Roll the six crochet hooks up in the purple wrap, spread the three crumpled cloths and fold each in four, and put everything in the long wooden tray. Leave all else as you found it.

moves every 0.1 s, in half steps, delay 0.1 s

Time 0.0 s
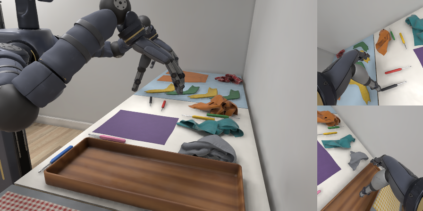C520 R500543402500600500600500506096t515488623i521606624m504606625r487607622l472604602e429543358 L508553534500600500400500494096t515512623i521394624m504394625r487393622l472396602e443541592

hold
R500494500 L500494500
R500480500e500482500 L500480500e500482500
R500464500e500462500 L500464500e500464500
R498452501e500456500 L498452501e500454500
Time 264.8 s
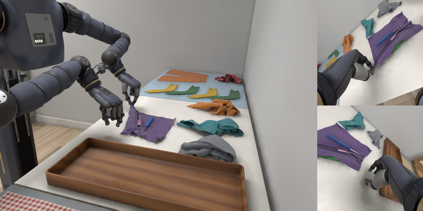C520 R462586438503600498594496465014t515526624i515567625m506544575r490540566l479539559e408550373 L471589502503600499404503528000t516459622i517446623m507455563r490457556l478458551e450528589

L491500504
hold
hold
hold
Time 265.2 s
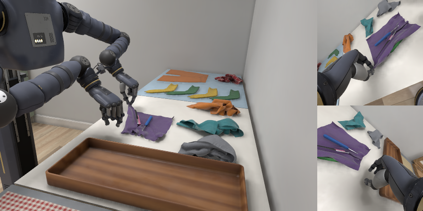C520 R462586438503600498594496465014t515526624i515567625m506544575r490540566l479539559e408550373 L470589502503600499404503528000t516459622i517446623m507455563r490457556l478458551e449528590

R518502516500494500500
R536504532500488500500t500499500i500501500
R540506537500486500500
R535508530500484500500t500498500i500502500
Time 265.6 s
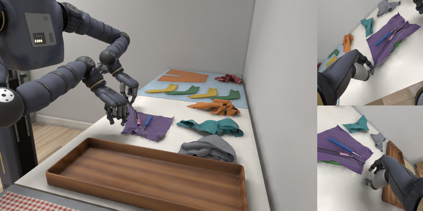C520 R469587445503600498596497474015t515525624i515568625m506544575r490540566l479539559e412550377 L470589502503600499404503528000t516459622i517446623m507455563r490457556l478458551e449528590

R526512526502484499500 L500500500
R520514520502486499500
R515516513
R511520510
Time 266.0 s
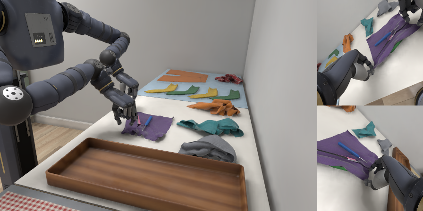C520 R473590448503600499598497481017t514524624i515569625m506544575r490540566l479539559e414550379 L470589502503600499404503528000t516459622i517446623m507455563r490457556l478458551e449528590

R508522508e503504507
R504522505e502502504
R502518504500498500500
R501512502
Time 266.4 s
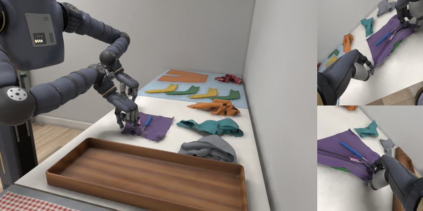C520 R474595450503600499598497482017t514524624i515569625m506544575r490540566l479539559e414551380 L470589502503600499404503528000t516459622i517446623m507455563r490457556l478458551e449528590

R500506500
hold
hold
Rt500503500i500498500
Rt501504500i501497500m500500499
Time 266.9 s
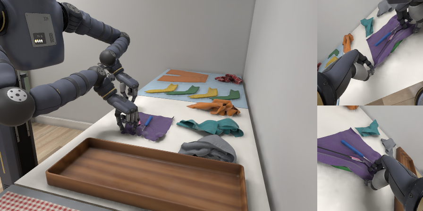C520 R474596450503600499598497482017t514525624i515569625m506544575r490540566l479539559e414551380 L470589502503600499404503528000t516459622i517446623m507455563r490457556l478458551e449528590

Rt500502500i500498500
Rt501504499i501497499
Rt501510498i501491498m500500497r500501498l500501498
Rt502515496i502486496r500500497l500500497
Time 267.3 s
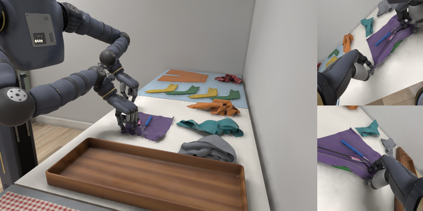C520 R474596450503600499598497482005t516533623i516562624m507544572r490540565l479539558e414551380 L470589502503600499404503528000t516459622i517446623m507455563r490457556l478458551e449528590

Rt501513496i501488497m500500497
Rt501510497i501491498m500500497r500500497l501500498
Rm500500497r500500497l501501498
Rt501506498i501494498m500500497l501501498
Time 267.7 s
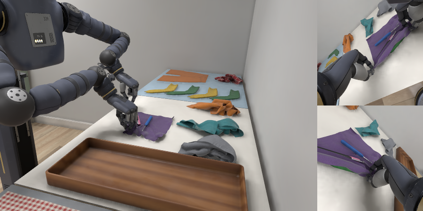C520 R474596450503600499598497482000t516540621i517555622m507544569r490540562l479539556e414551380 L470589502503600499404503528000t516459622i517446623m507455563r490457556l478458551e449528590

Rt501508498i501493498m500500497r500500497l500500498
Rm500500497l500500498
Ri501492498m500500497r500501497l500500498
Rt500509497i501491497m500500497l500501498
Rt500510497m500501498
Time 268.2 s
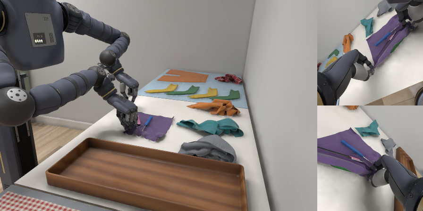C520 R474596450503600499598497482000t516540622i517554623m507544564r491541558l479540552e414551380 L470589502503600499404503528000t516459622i517446623m507455563r490457556l478458551e449528590

Rt501511497i502490497m500501498r499501499
Ri502490496r499501499l500501499
Rt501511496i502489496
Rt500512496r500501499
Rt501512496
Rr500501499
R500498500i502488495
R499490498
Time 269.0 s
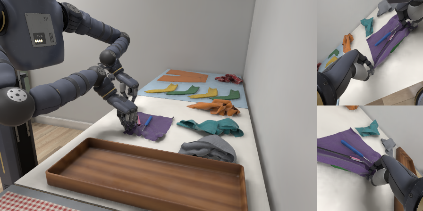C520 R474596450503600499598497482000t516541623i517555624m507545563r490542556l478542551e414551380 L470589502503600499404503528000t516459622i517446623m507455563r490457556l478458551e449528590

R497482499500498500500
R495478498i501487495
R493478499500496500500
R493482499
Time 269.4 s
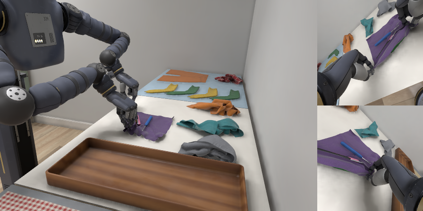C520 R473591449503600499599497484000t516541623i517555624m507545563r490543556l478542551e414550379 L470589502503600499404503528000t516459622i517446623m507455563r490457556l478458551e449528590

R493486499500498500500t501513495
R491488500500496500500
R487488501
R483490501500496500500
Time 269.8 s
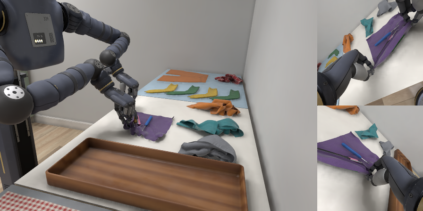C520 R472589449503600499599497486000t516541623i516555624m507545563r490543556l478542551e414549378 L470589502503600499404503528000t516459622i517446623m507455563r490457556l478458551e449528590

R480490500
R478492501500496500500
R477494502
R473496503500496500500
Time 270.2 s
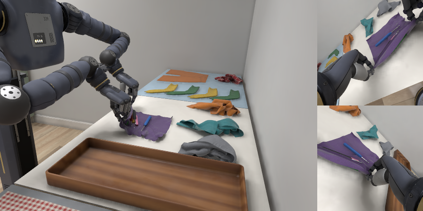C520 R467587450504600500599496489000t516541623i516555624m507545563r490543556l478542551e413549376 L470589502503600499404503528000t516459622i517446623m507455563r490457556l478458551e449528590

R473498503e497498493
R483498501
hold
hold
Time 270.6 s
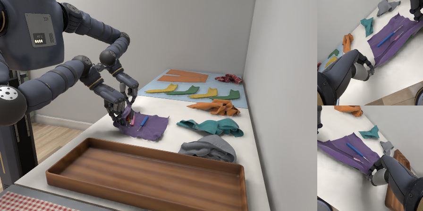C520 R463586450504600500599496490000t516541623i516555624m507545563r490543556l478542551e412549375 L470589502503600499404503528000t516459622i517446623m507455563r490457556l478458551e449528590

hold
R505500498 L507496497
R513500494 L515492494
R516500493 L518492490
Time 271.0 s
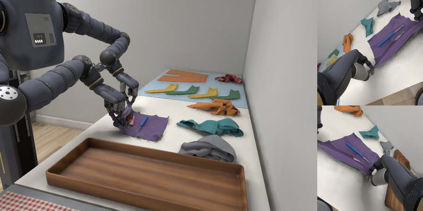C520 R464586449504600500599496490000t516541623i516555624m507545563r490543556l478542551e412549375 L472588502503600499404503528000t516459622i517446623m507455563r490457556l478458551e450528589

R515500494 L518494490
R514500492 L516496491
R514500492 L516496493
R513500494 L516498493
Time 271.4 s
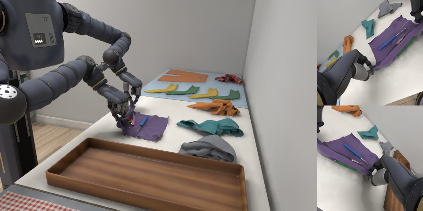C520 R468586448503600500599497490000t516541623i516555624m507545563r490543556l478542551e412548375 L475587500503600499404503528000t516459622i517446623m507455563r490457556l478458551e452528588

R513500494 L516500493
R515500494 L516500493
R515502494 L516502493
R513506494 L516504493
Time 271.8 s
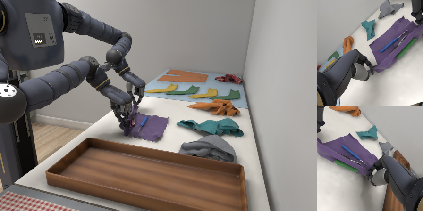C520 R470586447503600500599497490000t516541623i516555624m507545563r490543556l478542551e413547374 L479587498503600499404503528000t516459622i517446623m507455563r490457556l478458551e453528586

R512510493 L516506493
R513512494 L516508493
R513514494 L516510493
R513516494 L515512494
